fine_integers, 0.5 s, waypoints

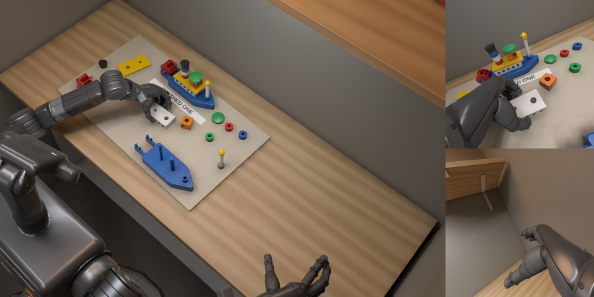R 328 -472 405, 86 38 -33, 49 -80 34, 96, tips 15 -12 123, 21 106 124, 4 106 125, -13 107 122, -28 104 102. L 569 214 38, 2 -29 -96, -100 -5 0, 59, tips 15 -10 124, 21 -84 126, 4 -83 125, -12 -84 122, -27 -78 110. Base. Camera -60 -574 1405, 41 33 -85, 67 -74 3
32752,-47217,40480,-23469,-9797,-17953,9600,1495,-1202,12307,2112,10564,12424,395,10632,12533,-1255,10668,12163,-2815,10435,10223,56938,21393,3811,21181,-20102,3222,5876,1486,-997,12442,2104,-8405,12556,409,-8341,12538,-1239,-8419,12155,-2717,-7844,11019,0,0,0

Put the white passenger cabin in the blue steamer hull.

32754,-47223,40485,-23467,-9798,-17963,9600,1492,-1200,12307,2112,10562,12425,393,10631,12533,-1256,10666,12164,-2816,10434,10224,56974,21340,3294,21186,-20098,3218,3055,1600,-3479,12067,2105,-6922,12373,409,-7366,12347,-1240,-7438,12163,-2756,-7721,10947,5,9,0
